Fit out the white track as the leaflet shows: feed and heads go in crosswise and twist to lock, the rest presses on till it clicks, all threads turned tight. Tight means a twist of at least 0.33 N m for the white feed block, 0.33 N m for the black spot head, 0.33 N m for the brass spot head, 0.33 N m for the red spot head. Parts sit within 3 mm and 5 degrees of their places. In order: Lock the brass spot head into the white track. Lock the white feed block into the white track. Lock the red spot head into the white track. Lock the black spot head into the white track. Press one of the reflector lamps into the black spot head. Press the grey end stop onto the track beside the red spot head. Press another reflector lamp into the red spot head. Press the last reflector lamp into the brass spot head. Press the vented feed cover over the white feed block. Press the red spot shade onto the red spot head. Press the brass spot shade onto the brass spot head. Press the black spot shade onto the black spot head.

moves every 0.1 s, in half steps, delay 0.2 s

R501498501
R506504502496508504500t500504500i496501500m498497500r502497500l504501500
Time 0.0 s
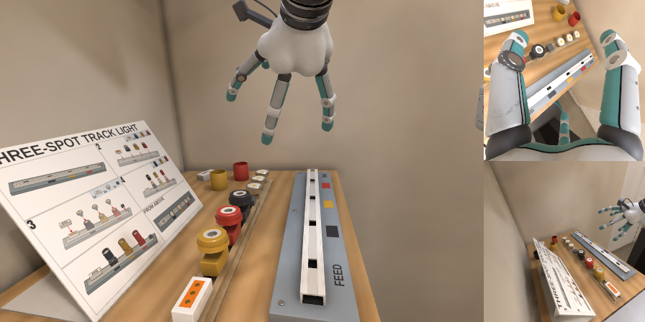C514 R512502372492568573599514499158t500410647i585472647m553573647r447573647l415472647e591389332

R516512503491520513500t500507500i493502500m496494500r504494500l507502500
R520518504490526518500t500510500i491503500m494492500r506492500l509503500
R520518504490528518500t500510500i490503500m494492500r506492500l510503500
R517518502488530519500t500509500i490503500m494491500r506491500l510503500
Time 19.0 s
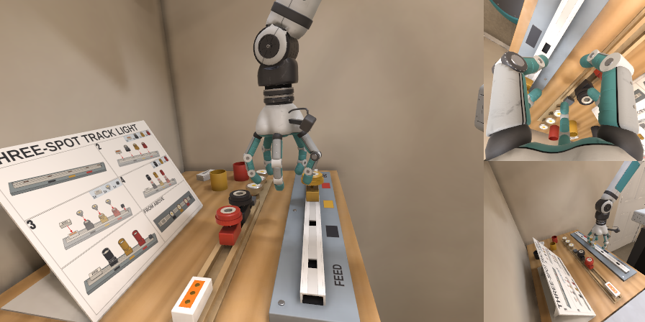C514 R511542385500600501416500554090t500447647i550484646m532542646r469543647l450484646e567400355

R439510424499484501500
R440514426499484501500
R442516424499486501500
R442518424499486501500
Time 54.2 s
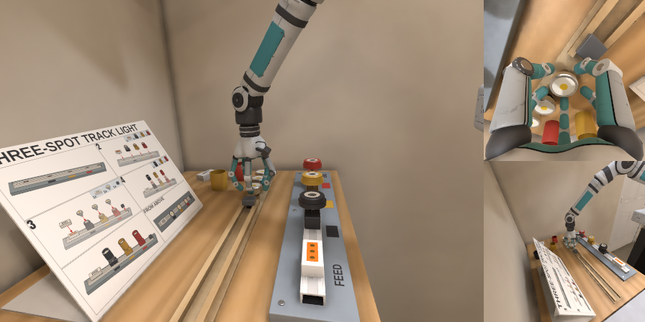C514 R499566441500600500416500554060t500462646i536488647m522530647r477531647l464488647e552433388

Rt500511500i490503500m497495500r507491500l511503500
Rt500501500i498501499m499498499r501499499l502500499
Rt500513493i480506489m487481488r513483489l520506489
Rt500528483i461512472m475466472r524467472l538512473
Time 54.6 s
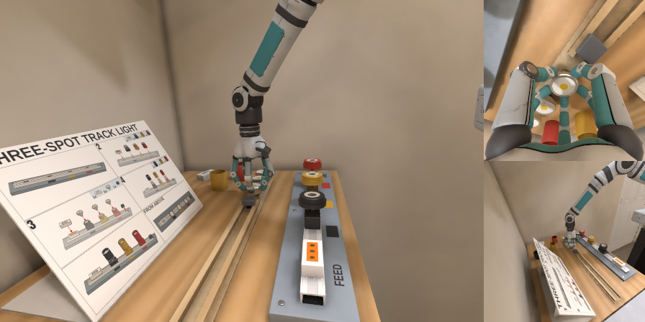C514 R499565441500600500416500554046t500469647i529491648m518525648r482525648l470491648e552433388

R500496500t500538473i451516456m470458456r530459457l549516457
R501478499
R504458496i452515457r529460459l547515459
R510438482
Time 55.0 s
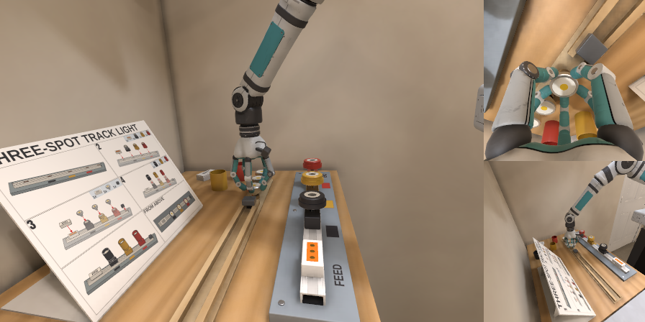C514 R499565441500600500416500554042t500471646i528492646m517523646r483524646l472491646e552433388

R518426465i452514457
R527428446
R533438433
R538448424
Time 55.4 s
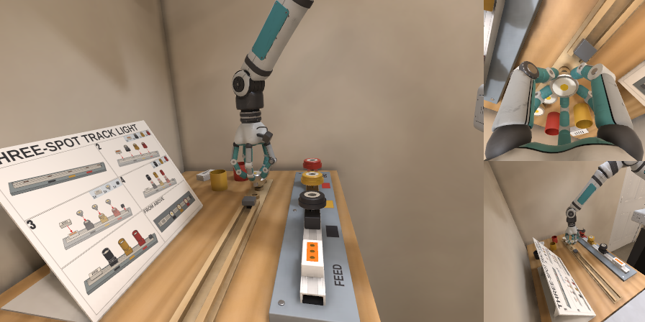C514 R500553437499600500416500554042t500471646i528492646m517523646r483524646l472492646e556423383

R539456420
R540466418
R542472417
R543476415
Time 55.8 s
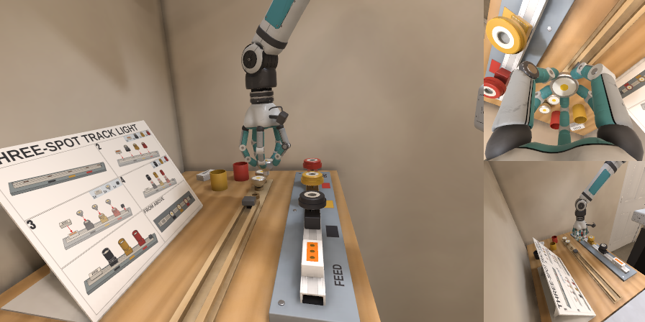C514 R508542421499600500416499554042t500471645i528492646m517523646r483524646l472492646e564409372

R543480412
R544486414
R543492415
R539500423
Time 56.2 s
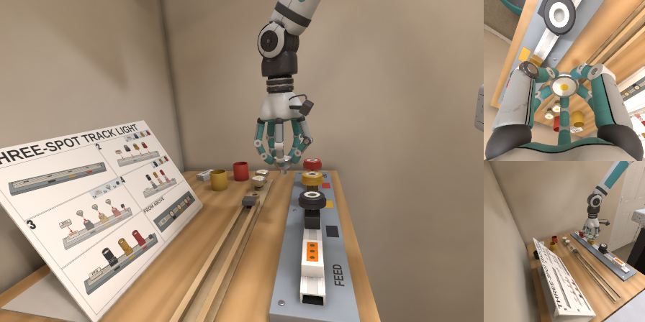C514 R517537402499600500416499554042t500471645i528492646m517523646r483524646l472492646e572399360

R533510436
R523518456
R513522477
R507516493
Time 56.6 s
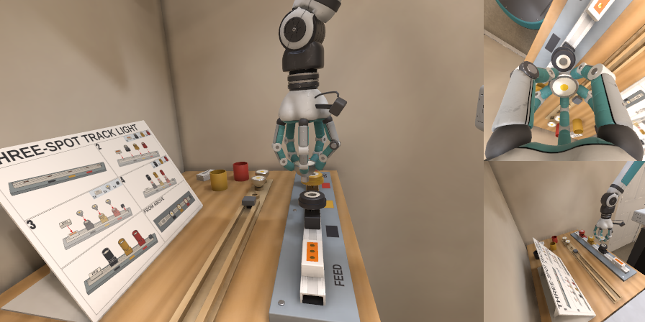C514 R525537385500600500416499554042t500471645i528492646m517523646r483524646l472492646e579394351

hold
hold
R503498500
hold
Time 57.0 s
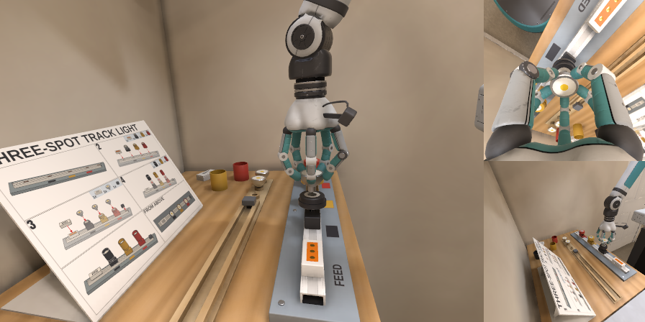C514 R527540382500600500416500554042t500471645i528492646m517523646r483524646l472492646e577394351

hold
hold
R503498503
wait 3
R503508500501500499500
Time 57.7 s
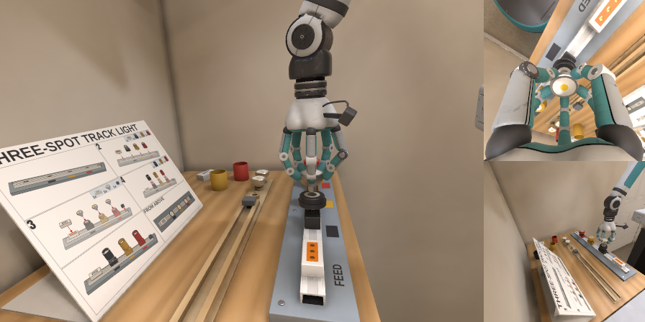C514 R527540382500600500416500554042t500471645i528492646m517523646r483524646l472492646e578394352

R503516500
R503516500
R503514500i452513457r528460460l547514460
hold
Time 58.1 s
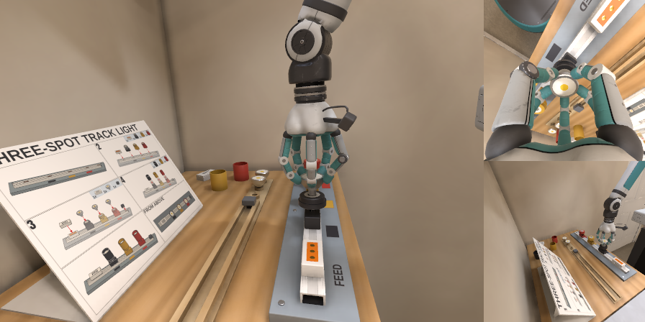C514 R527543382500600500416500554042t500471645i528492646m517523646r483524646l472492646e575396353

R504502501
hold
hold
R503510500
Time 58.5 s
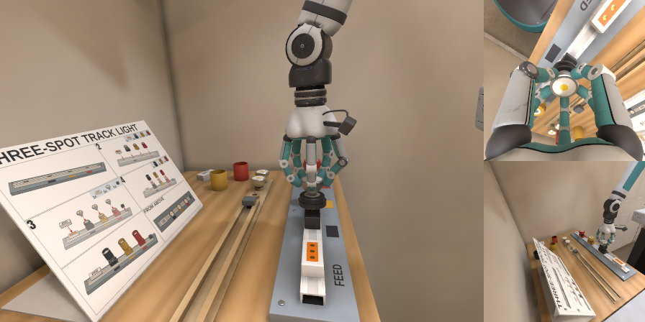C514 R527544382500600500416500554042t500471645i528492646m517523646r483524646l472491646e575396353

R503516500
R503522500i453514458r529460459l547515459
R503528500
R504528501
R504528501
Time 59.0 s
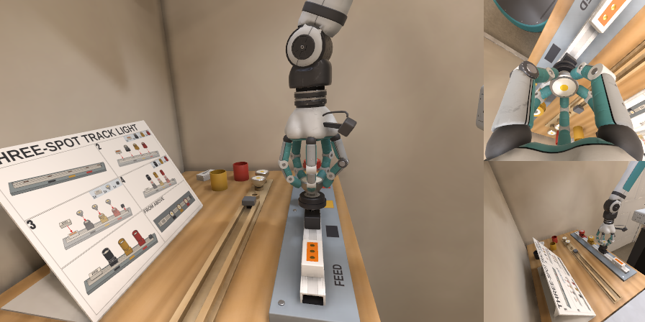C514 R527544382500600500416500554042t500471645i527492645m516523646r483524645l472491646e574396354

R504520501
R504512501
R506502500
R506496500
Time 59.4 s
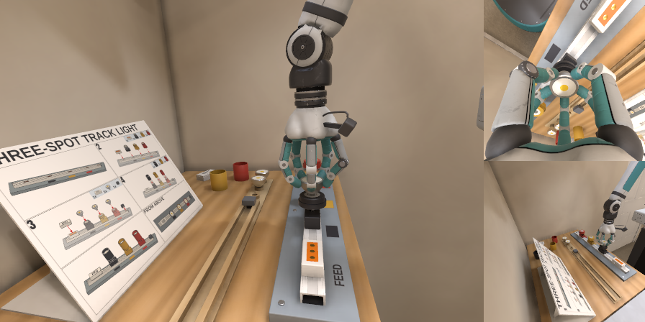C514 R527544382500600500416500554042t500471645i527492645m517523646r483524645l472492645e574396354

R504494501
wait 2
R503496500t500520490i471509484m482475484r517476484l528509484
R503498500t500499500i499500500m500499500r500499500l501500500
Ri500500501m500500501r500500501l500500501
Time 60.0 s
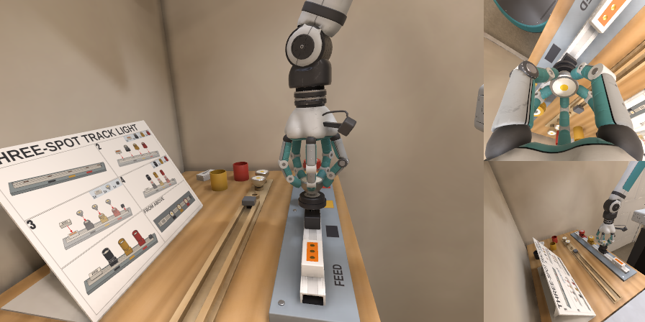C514 R527544382500600500416500554042t500471645i527492645m517524646r483524646l472492646e575396353

R504500501i500500499m500500499r500500499l500500499
Rt500500499i499500499m500500499r500500499l500500499
R503498500i500500499
R500482503t500496500i503499500m502503500r497503500l496499500
R496464510500498500500t500491501i508496500m505507500r495506500l492497500
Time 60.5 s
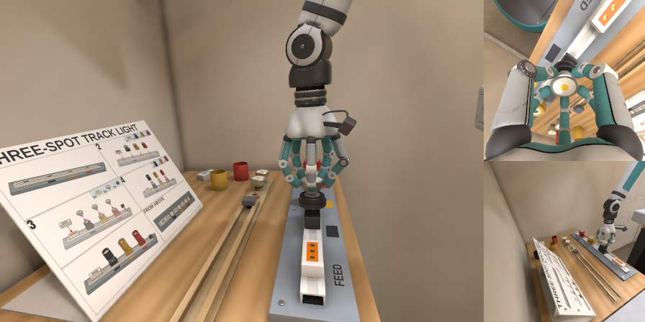C514 R527544382500600500416500554048t500469645i530492646m518526646r482526646l470491646e574396353

R478464534500492500500t500490501i508496500
R457476558500486500500t500495501i505497500m503504500l495498500
R446492573500484500500l499499500
R442504577500482500500t500501500
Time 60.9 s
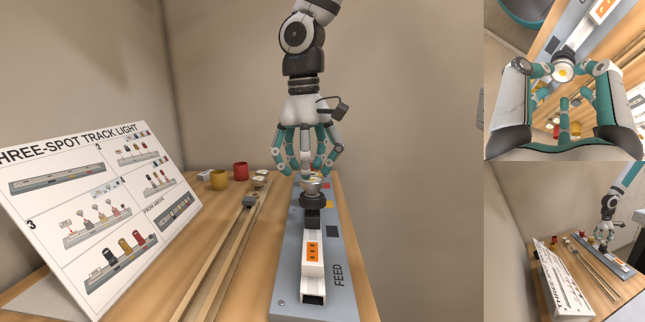C514 R523538387500600500414500550063t500460646i537488646m522532646r477531646l463488646e577395352

R442516577500484500500t500501500
R445524574501484501500
R448530571501484501500
R449536570501486501500
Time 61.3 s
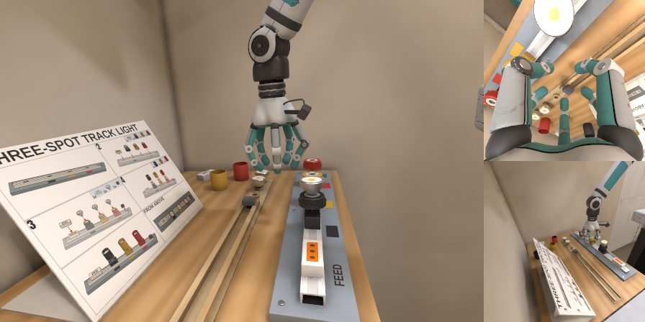C514 R510540404501600500408501539064t500460646i538488646m523532646r477532646l462488646e568402362

R453546565501488501500
R460554558501488501500
R469558544501492501500
R479558530500496503500
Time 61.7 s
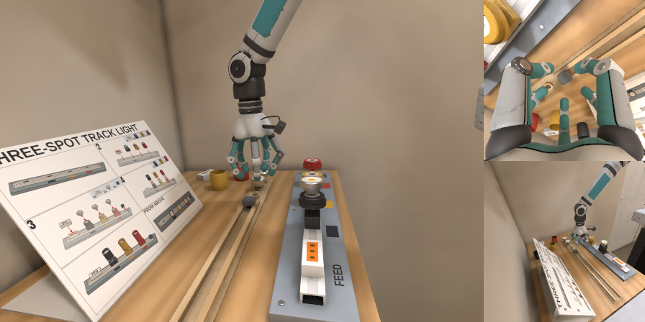C514 R499549419501600500404501529063t500460646i538488646m523532646r477532646l463488646e557414372

R491548513
R497536503501500501500
R500518500
hold
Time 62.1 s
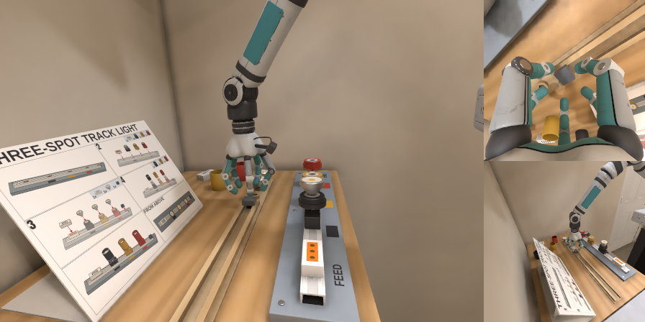C514 R494561424500600500403500526063t500460646i538488646m523532646r477532646l463488646e551425379

R503498500
hold
R503500500t500501500i499500500m500499500r500499500
R500512500t500504500i496501500m498496500r502497500l504501500
R500524500
R500528500r503497500
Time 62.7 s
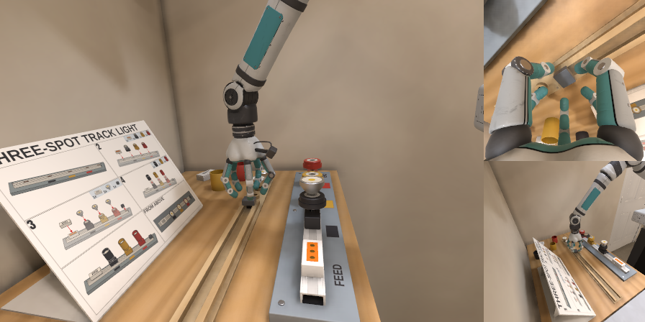C514 R494563424500600500403500526063t500461646i538488646m523532646r476532646l463488646e550427380

R503524500t500503499i495502499m497496499r503496499l504502499
R503512500t500511496i485505494m490487494r509487494l514505494
Rt500500501i500500501m500500501r500500501l500500501
Rt500504499i494502498m496495498r504495498l506502498
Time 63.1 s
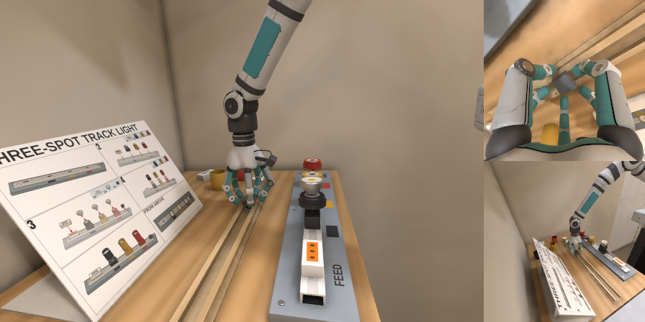C514 R494569424500600500403500526055t500465646i534489646m521528646r479529646l466489646e548431381

Rt500494502i507498503m505507503r496506503l493498503
Rt500499501i502500502m501501502r499502502l498499502
Rt500502501i499500502m499499502r500499502l500500502
Rt500508501i494502501m495494501r504495501l506502501
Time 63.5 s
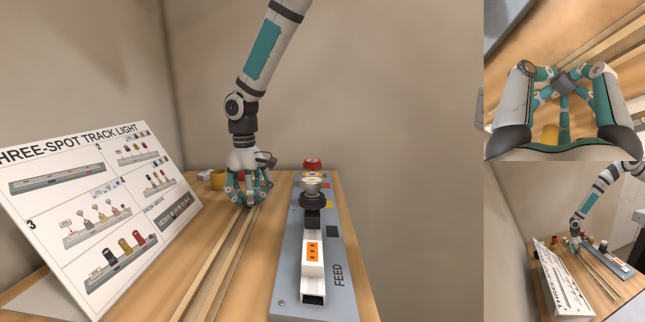C514 R494569424500600500403500526043t500469645i527491645m517523645r483524644l472491644e548431381

Rt500510500i490503500m494491500r506492500l510503500
Rt500511500i489504500m493490500r507491500l511504500
Rt500499500i489504500m499499499r502497500l512504500
Rt500515492i482506489m487482487r512482488l518506489
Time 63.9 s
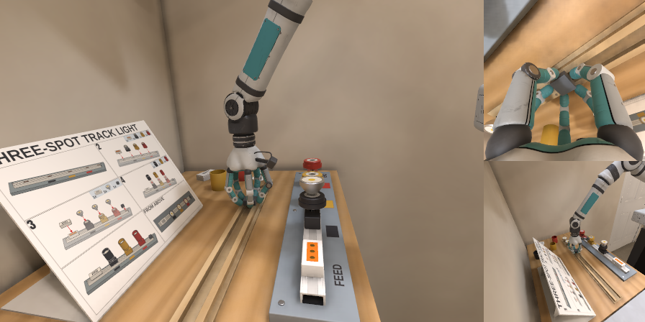C514 R494569424500600500403500526038t500473647i525492647m515521647r484522647l474492647e548431381

Rt500530480i465511470m476467468r523467470l535511471
R503498500t500539469i455514451m471459452r529460452l545514452
R503478500t500538471i456513455m474460456r527461457l544514456
R507454504i457512457m483460461r517462463l544513456
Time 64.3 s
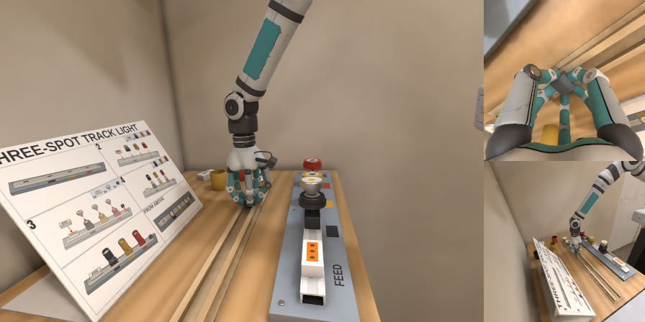C514 R494569424500600500403500526032t500474647i520494647m512519646r487519646l479493646e548431381

R522436520i458511459m483459461r515461464
R542432534m484458461r515460464
R557438548
R566446556i457511458m485458461r514460464
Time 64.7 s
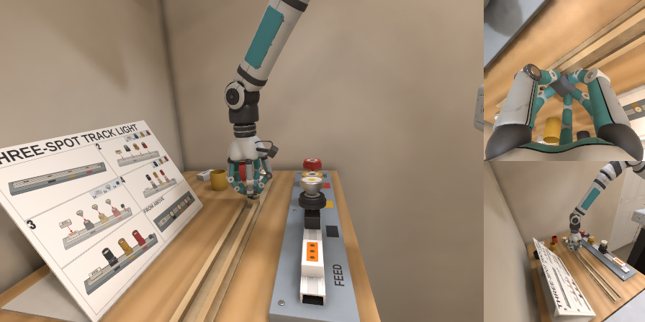C514 R496561426500600500403500526027t500476646i519496645m505520644r494520643l479494645e551425380

R570456560
R573464562m486457462r513459465l544513456
R576472562
R576478562m487457462r511459465l544514455
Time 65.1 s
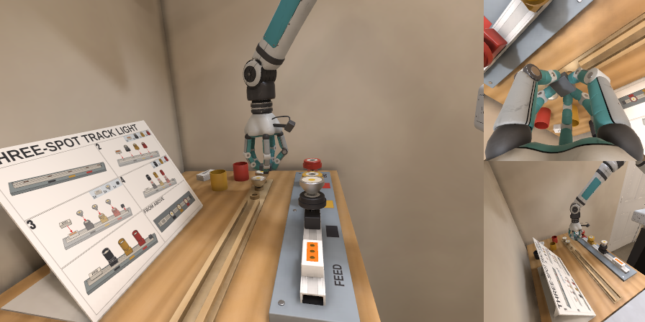C514 R510549438500600500403500526027t500476646i519496645m506520644r494520644l479494645e562418383

R576484565
R576490565i457512457m489456462r510458465
R577500563
R577508563
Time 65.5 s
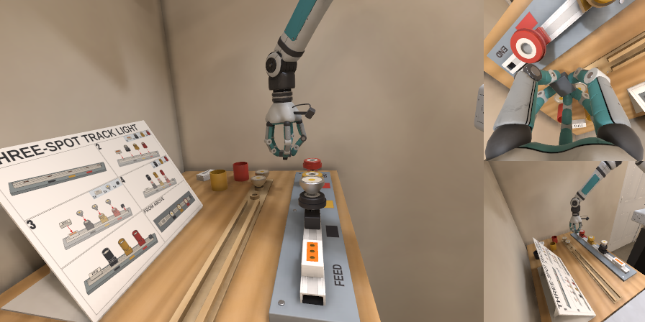C514 R526544452500600500403500526027t500476646i519496645m506520644r494520644l479494645e571416388

R573522562m490455463r508457466l544514454
R567538557
R552550544t500537471m491455463r507457466l544515453
R534556528
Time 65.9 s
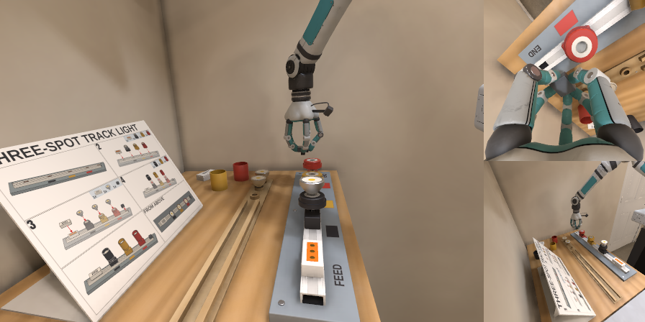C514 R545548468500600500403500526027t500476646i519495645m506519645r493519644l479494645e579422398

R519550512m493455463r506457466
R509538502
R501518499i457513456m494454464r505456467
hold
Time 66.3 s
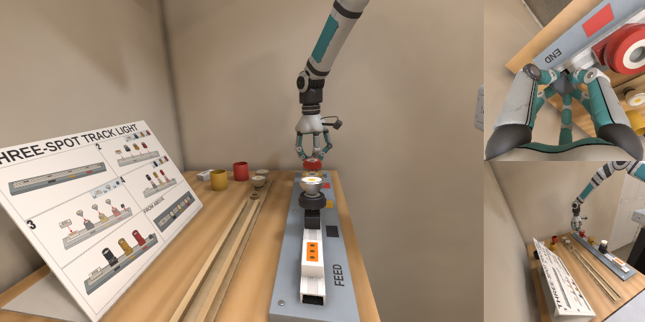C514 R551558474500600500403500526027t500476645i519495645m506519644r493519644l479494645e580428403

hold
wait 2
R501498499
R500498497i457512456l545515452
hold
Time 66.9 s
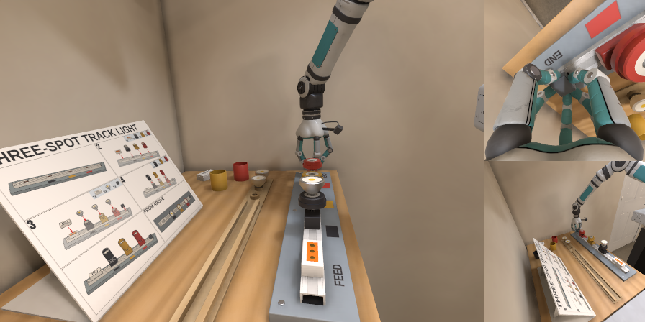C514 R552561474500600500403500526027t500476645i519496645m506519645r493519644l479494645e579430404

hold
hold
R500506497
R498514496500498500500
R498518496
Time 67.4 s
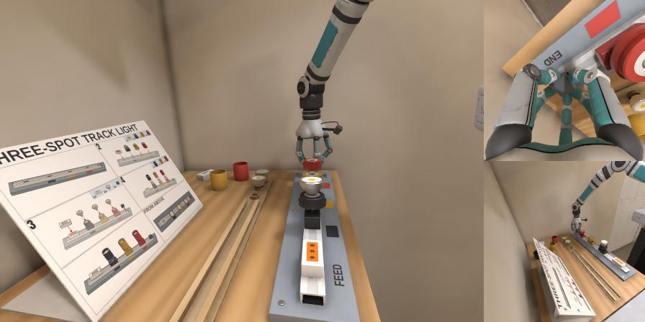C514 R551561474500600500403500526027t500476645i519495645m506519645r493519644l479494645e579430404

R500516497
R503510497m494455465r504457468
R503502497
hold
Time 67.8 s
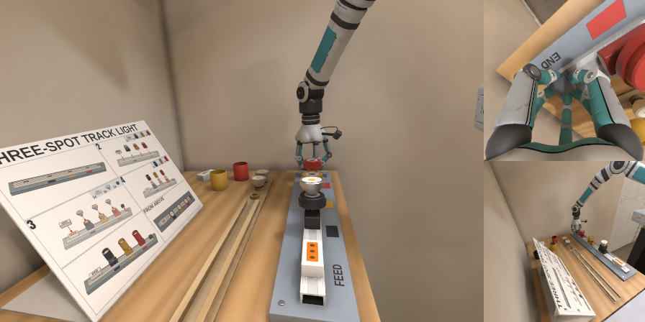C514 R551565474500600500403500525027t500476645i519495645m506519645r493519644l479494645e578432405

hold
R503508497
R503516497i456511456l545514451
R501522496
R501526496t500536473i457512458m479460457r520462460l544512458
R503528497
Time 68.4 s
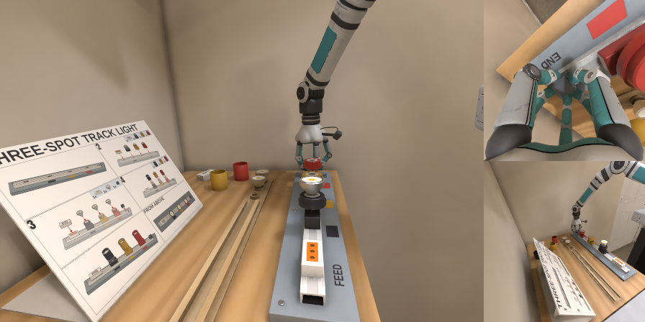C514 R551565474500600501403500525027t500476645i519495645m506519644r493519644l479495645e578432405

hold
R503520497
R503510497
R503502497
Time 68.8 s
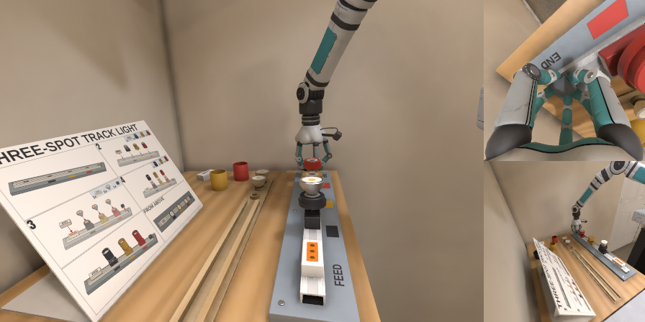C514 R551565474500600501403500525027t500476645i519496645m506520644r494520643l479494645e578433406

R503494497
R503492497
hold
hold
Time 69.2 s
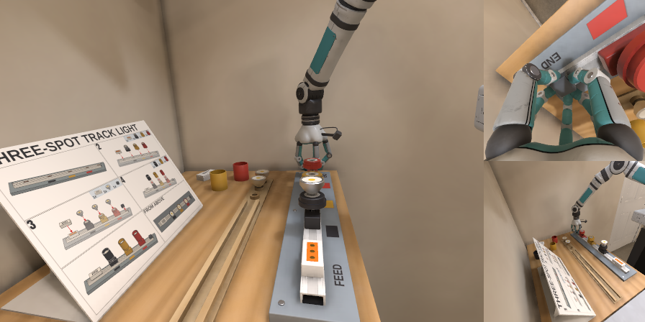C514 R551565474501600500403501525027t500476645i519496645m506520644r494520643l479494645e578432405

R503494497t500520489i474507482m487476482r512477483l527508482
R503496497t500499500i499500500m500499500r500499500l501500500
Ri500500501m500500501r500500501l500500501
Ri500500499m500500499r500500499l500500499
Rt500500499i500500499m500499499r500499499l501500499
